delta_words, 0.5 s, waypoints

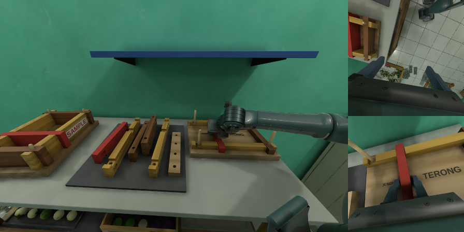R 197 342 480, 3 75 67, 100 0 -5, 36. L -534 84 86, 1 100 0, 6 0 -100, 110. Base. Camera 1240, 0 47 88, 100 0 0

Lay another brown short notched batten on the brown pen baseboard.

R left 7 up 63 tipaway 0 open 1 L away 1 cw 1
